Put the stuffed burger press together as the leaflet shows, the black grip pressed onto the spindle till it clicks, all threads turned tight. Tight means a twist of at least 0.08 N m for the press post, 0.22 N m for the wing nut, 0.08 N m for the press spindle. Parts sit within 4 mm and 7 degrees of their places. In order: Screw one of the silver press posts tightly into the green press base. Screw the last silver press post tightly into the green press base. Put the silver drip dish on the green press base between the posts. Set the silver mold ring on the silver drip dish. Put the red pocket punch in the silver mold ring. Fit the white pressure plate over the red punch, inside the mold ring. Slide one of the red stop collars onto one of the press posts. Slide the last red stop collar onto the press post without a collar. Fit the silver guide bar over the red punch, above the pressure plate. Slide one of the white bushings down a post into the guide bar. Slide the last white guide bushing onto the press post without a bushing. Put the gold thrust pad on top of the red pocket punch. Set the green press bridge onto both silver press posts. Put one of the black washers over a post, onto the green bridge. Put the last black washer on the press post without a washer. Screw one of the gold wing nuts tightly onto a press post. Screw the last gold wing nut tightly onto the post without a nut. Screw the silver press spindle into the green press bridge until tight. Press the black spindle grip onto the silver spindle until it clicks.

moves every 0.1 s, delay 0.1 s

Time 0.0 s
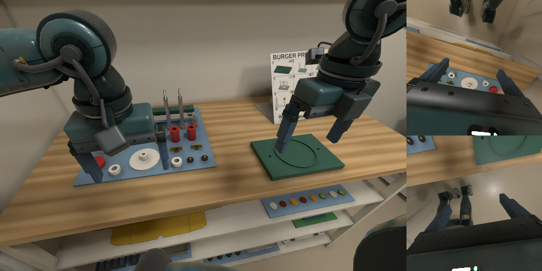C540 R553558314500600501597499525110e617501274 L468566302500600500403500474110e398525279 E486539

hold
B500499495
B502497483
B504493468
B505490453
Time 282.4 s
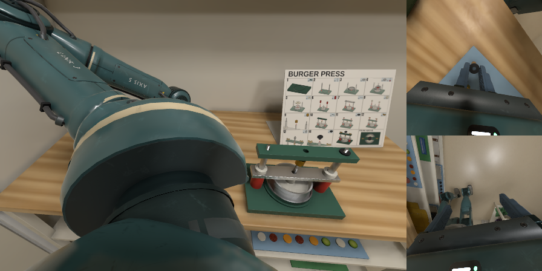C540 R590558182501600500531499405110e554501116 L488608343510598482411500454022e429511324 E572539

hold
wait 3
L500489500
L500475500
L500462500
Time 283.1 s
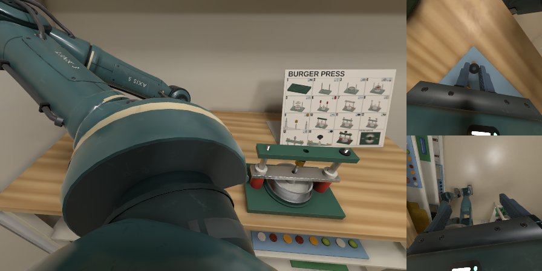C540 R590558182501600500531499405110e554501116 L488606343510598482411500454022e429510322 E572539

L502454499
L508452497500503500500e495496485
L516455496500507500500e497503497
L526461493499511500500
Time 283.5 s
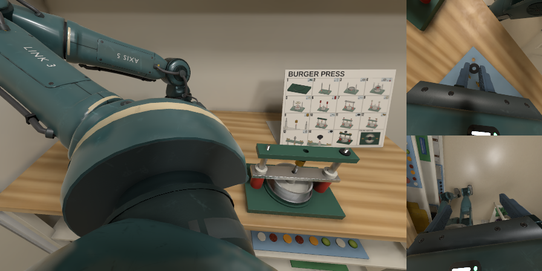C540 R590558182501600500531499405110e554501116 L489587343509598482410501456022e426507314 E572539

L535469491499514500500
L542476489499517500500
L546482488499518500500
L547487488499519499500
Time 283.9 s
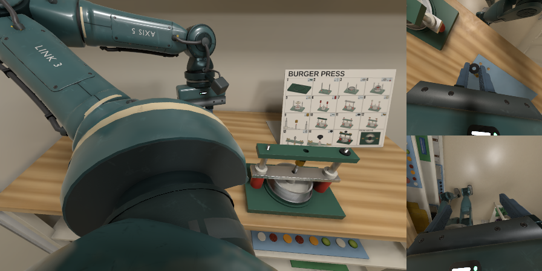C540 R590558182501600500531499405110e554501116 L503572339505598480403500475022e432507324 E572539

L547491488499519499500
L546493488500519499500
L543495489500518500500e550529544
L535497491499514500500e545532535
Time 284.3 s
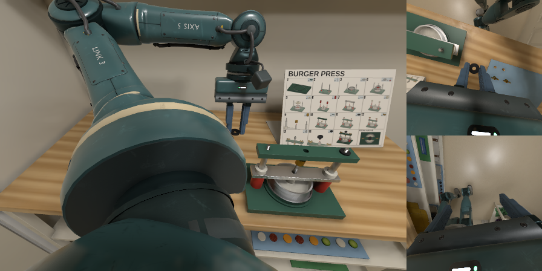C540 R590558182501600500531499405110e554501116 L523567334499598480400500504022e449513345 E572539

L525500493499510499500e534529523
L519502495500507499500e525519514
L517502496500506499500e520496505
L517502496500507499500e515473497
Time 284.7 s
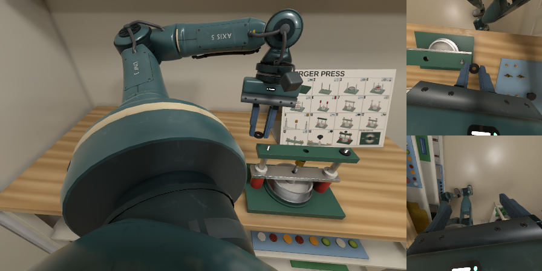C540 R590558182501600500531499405110e554501116 L536567331495598480402499522022e466525357 E572539

L515505496500507499500e514474496
L511510497500505500500e512487499
L506508498e507495500
Le501499500
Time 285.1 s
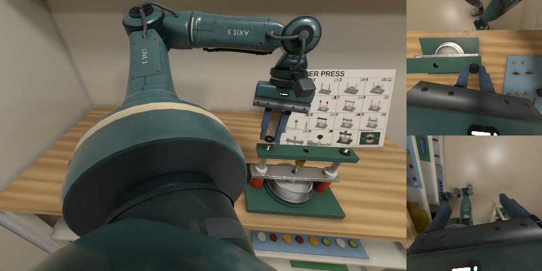C540 R590558182501600500531499405110e554501116 L542570329493598480405499531022e472516356 E572539

L500500500500500499500
hold
hold
hold
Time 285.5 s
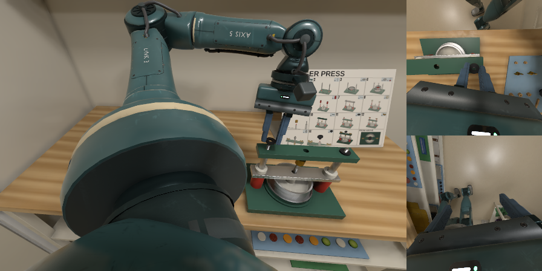C540 R590558182501600500531499405110e554501116 L543570329494598480405500531022e473516356 E572539

hold
L500502500
L500504500
L500505500
L500505500
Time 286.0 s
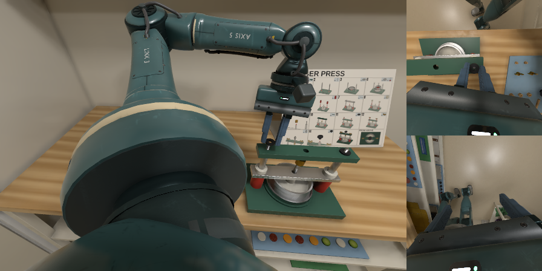C540 R590558182501600500531499405110e554501116 L543571329494598480405500531022e473516356 E572539

L500504500
L500504500
L500506500
L500507500
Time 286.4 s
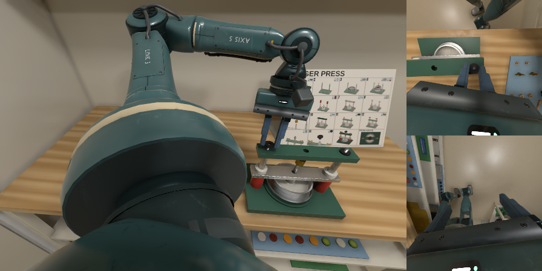C540 R590558182501600500531499405110e554501116 L543573329494598480405500531022e473517356 E572539

L500505500
L500503500
L500502500
hold
